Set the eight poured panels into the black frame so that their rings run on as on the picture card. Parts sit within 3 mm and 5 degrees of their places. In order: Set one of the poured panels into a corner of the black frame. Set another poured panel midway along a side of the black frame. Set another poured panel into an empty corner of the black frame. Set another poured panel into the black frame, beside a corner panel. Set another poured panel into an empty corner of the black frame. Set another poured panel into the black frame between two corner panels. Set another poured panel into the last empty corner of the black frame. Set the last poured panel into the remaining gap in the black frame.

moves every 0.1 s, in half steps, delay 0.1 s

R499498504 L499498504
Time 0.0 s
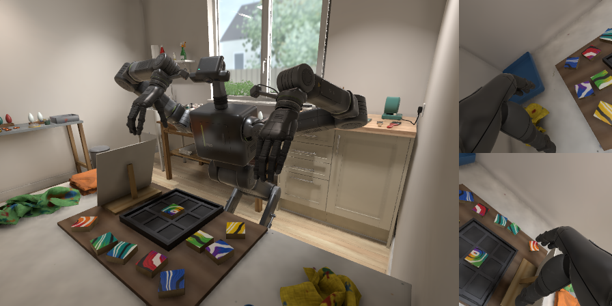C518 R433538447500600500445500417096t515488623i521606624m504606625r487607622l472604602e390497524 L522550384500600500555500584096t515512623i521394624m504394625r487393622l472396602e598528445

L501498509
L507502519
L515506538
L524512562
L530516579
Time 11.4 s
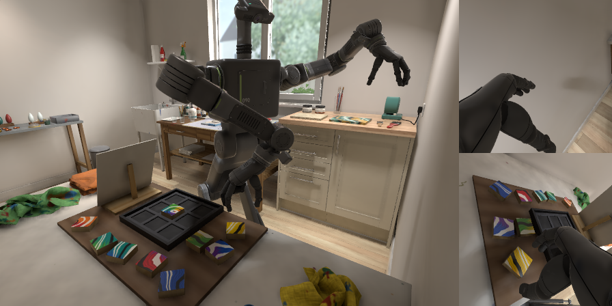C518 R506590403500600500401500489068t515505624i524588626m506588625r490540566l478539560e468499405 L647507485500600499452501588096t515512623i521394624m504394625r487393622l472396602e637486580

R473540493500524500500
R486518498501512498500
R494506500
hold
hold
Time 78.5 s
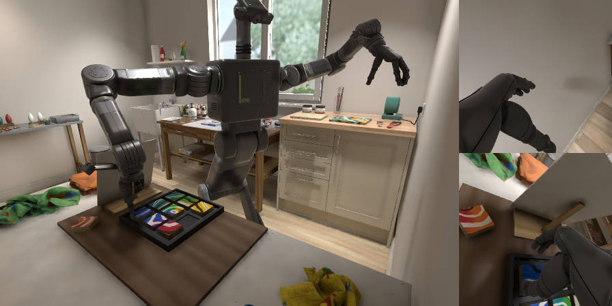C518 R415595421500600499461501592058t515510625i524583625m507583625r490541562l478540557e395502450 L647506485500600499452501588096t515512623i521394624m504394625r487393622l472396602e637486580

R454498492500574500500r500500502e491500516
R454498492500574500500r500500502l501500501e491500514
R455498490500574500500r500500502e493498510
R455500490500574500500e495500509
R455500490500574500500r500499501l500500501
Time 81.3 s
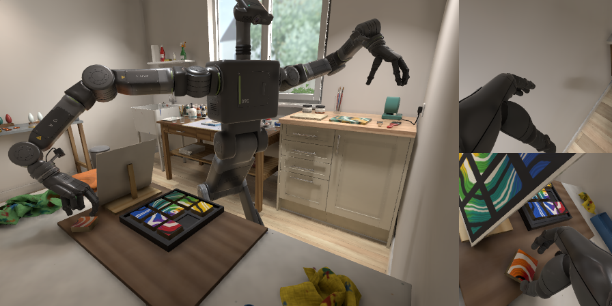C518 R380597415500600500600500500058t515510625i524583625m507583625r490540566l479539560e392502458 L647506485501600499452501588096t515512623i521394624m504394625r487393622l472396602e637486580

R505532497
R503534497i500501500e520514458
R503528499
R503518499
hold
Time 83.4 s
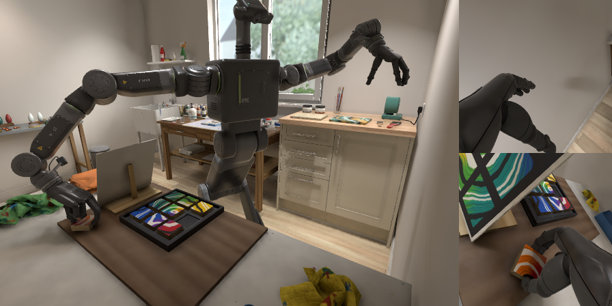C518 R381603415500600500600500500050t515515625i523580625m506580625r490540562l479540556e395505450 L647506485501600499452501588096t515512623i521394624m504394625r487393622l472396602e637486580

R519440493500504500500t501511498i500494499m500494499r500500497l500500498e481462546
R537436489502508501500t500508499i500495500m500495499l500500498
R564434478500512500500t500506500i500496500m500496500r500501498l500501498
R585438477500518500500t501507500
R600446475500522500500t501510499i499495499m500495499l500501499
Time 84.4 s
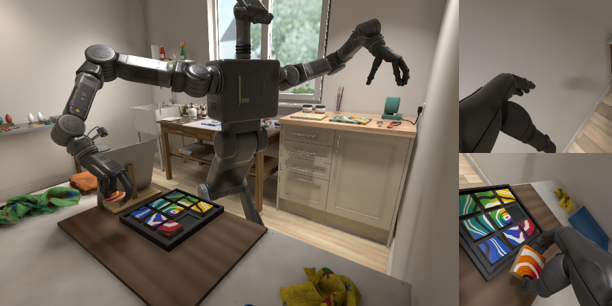C518 R417580408499600501596501474052t515513625i523580625m507580625r490541557l478542552e390485471 L647506485501600499452501588096t515512623i521394624m504394625r487393622l472396602e637486580

R610506503498526499500
R610518510501526498500
R603526514501522498500
R586532515500518500500
R574538513498516499500t501510499r500501499
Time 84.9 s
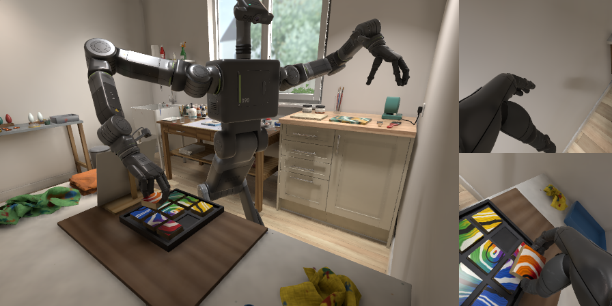C518 R443583411499600501589501455052t515513625i524580625m507580625r490542556l478542551e392481466 L647506485500600499452501588096t515512623i521394624m504394625r487393622l472396602e637486580

R565538512498516499500
R555534511500512500500
R548530513500510500500
R544530512500510500500
R540528513500510500500
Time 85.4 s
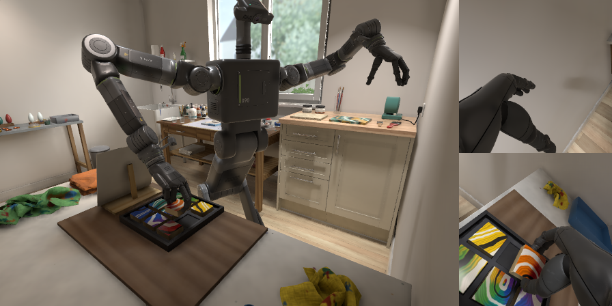C518 R457592414500600500583500445052t516513625i524580625m507580625r490543556l478542551e398481451 L647506485500600499452501588096t515512623i521394624m504394625r487393622l472396602e637486580

R534526513500508500500e512524468
R522518509
R511510506500502500500
hold
hold
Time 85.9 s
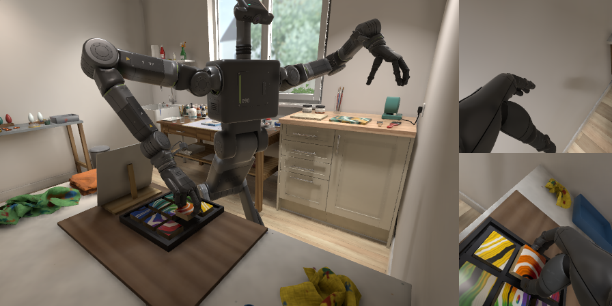C518 R463597417500600500580500441052t516513625i524580625m507580625r490543556l478542551e402484443 L647506485500600499452501588096t515512623i521394624m504394625r487393622l472396602e637486580

hold
hold
hold
R501500496
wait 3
R499508496
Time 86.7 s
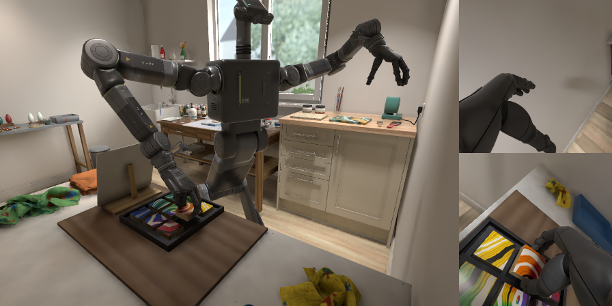C518 R463597416500600500580500441052t516513625i524580625m507580625r490543556l478542551e402485443 L647506485500600499452501588096t515512623i521394624m504394625r487393622l472396602e637486580

R497516495498502499500
R497520495
R499518496t499510499m500495499
R499516496
R501514498
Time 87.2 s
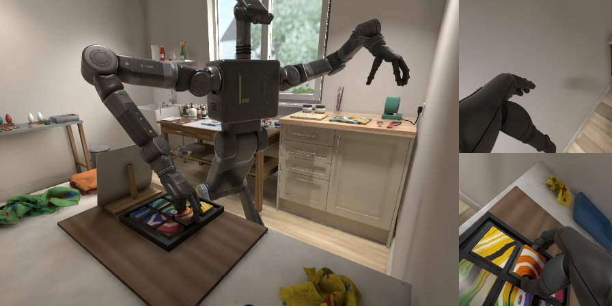C518 R463601415500600499580500440052t515513625i524580625m507580625r490543556l478542551e401489443 L647506485500600499452501588096t515512623i521394624m504394625r487393622l472396602e637486580

R501510498
R501508498
hold
hold
hold
R499496497
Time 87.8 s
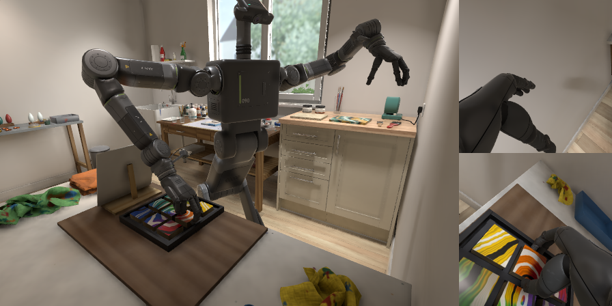C518 R463603415500600499580500440052t515513625i524580625m507580625r490543556l478542551e400492443 L647506485500600499452501588096t515512623i521394624m504394625r487393622l472396602e637486580

R499492497502500501500
R500492500504500499500
R500496500506498495500
R500502500t501511499m499495499
R501506498503500499500
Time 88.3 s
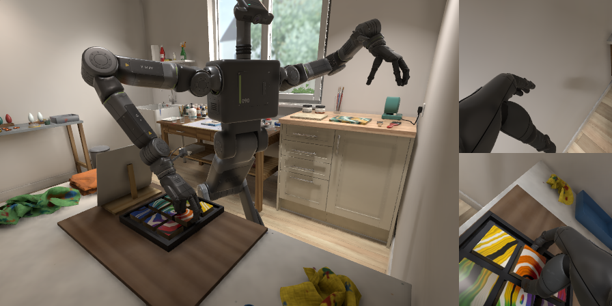C518 R463602416501600502580500440052t515513625i524580625m507580625r490543556l478542551e400490443 L647506485500600499452501588096t515512623i521394624m504394625r487393622l472396602e637486580

R502508501
R501508498
R501504498
Rt501509499
hold
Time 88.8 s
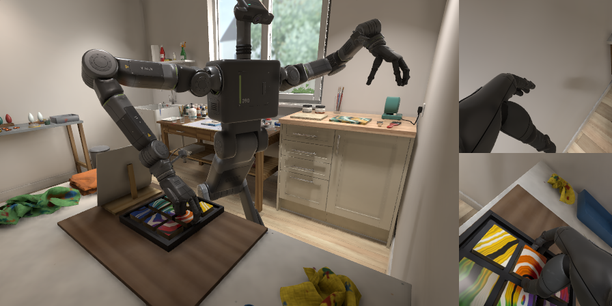C518 R463603416501600503580500440051t515514625i524580625m506580625r490543556l478542551e400492443 L647507485500600499452501588096t515512623i521394624m504394625r487393622l472396602e637486580

hold
R500504500t501505500i500498500m500497500
Rt500500501i500500501m500499500
Rt500499500i500501500m500501500
R498500499t500498500i500502500m500502500
R498492499t500497500m500502500
R501482498t500496500i500502500m500502500
R503468499500498500500t500495500
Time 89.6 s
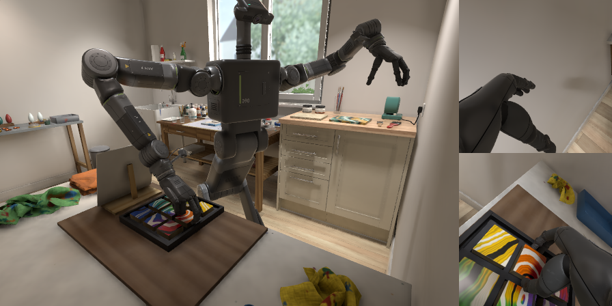C518 R463603416501600503580501440054t515514625i524583626m506583625r490543556l478542551e400491443 L647507485500600499452501588096t515512623i521394624m504394625r487393622l472396602e637486580

R505456504500494500500t500496500
R513444511500486500500t500499500r500499502l500499501
R526432519498474499500r500498506l501498505
R537422529497458501500r500499504l500499504
R547414536497448501500r500499507l500499503
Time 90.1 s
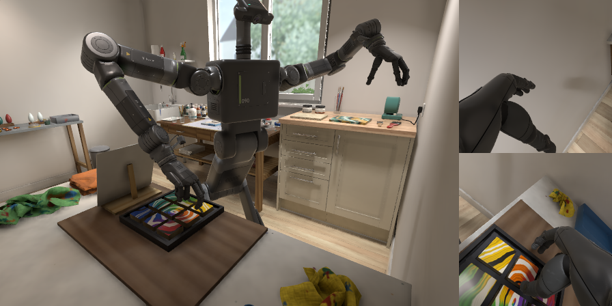C518 R466589418501600502587500451059t515509625i524584626m506584625r490541559l478540554e402480445 L647506485500600499452501588096t515512623i521394624m504394625r487393622l472396602e637486580

R554408542500442500500l500500502
R554408542500440500500r500499505e514444521
R551414539500442500500l501500502e510458522
R542426534498450499500e507470519
R530446524501464498500l500500502e504482514
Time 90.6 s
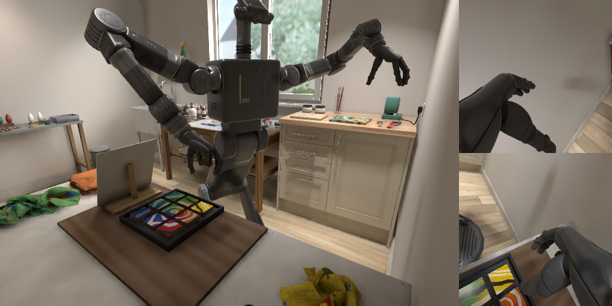C518 R478568429499600500600501499059t515510625i524584626m506584625r490540566l479540557e407464449 L647507485500600499452501588096t515512623i521394624m504394625r487393622l472396602e637486580

R519464514501478498500l500500502e499492508
R509484505500490500500e499500502
R504494499500496500500e498502499
Re500504500
hold
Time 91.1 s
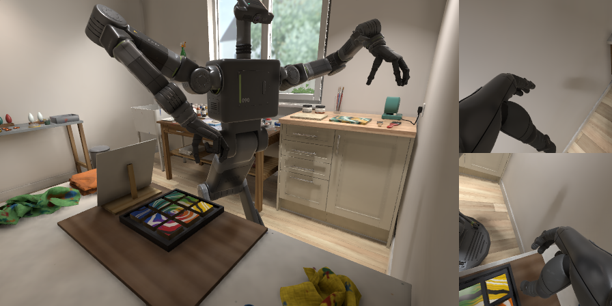C518 R482561432500600500599500513059t515510625i524584626m506584625r490540566l478540559e407461451 L647507485500600499452501588096t515512623i521394624m504394625r487393622l472396602e637486580

hold
hold
hold
hold
hold
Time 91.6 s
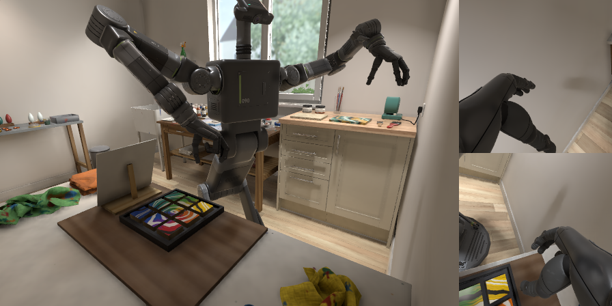C518 R482561432500600500599500513059t515510625i524584626m506584625r490540566l478540559e407462451 L647506485500600499452501588096t515512623i521394624m504394625r487393622l472396602e637486580

hold
hold
hold
hold
hold
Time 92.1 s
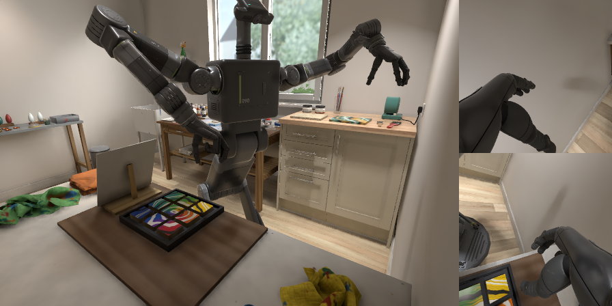C518 R482561432500600500599500513059t515510625i524584626m506584625r490540566l478540559e407462451 L647507485500600499452501588096t515512623i521394624m504394625r487393622l472396602e637486580

done
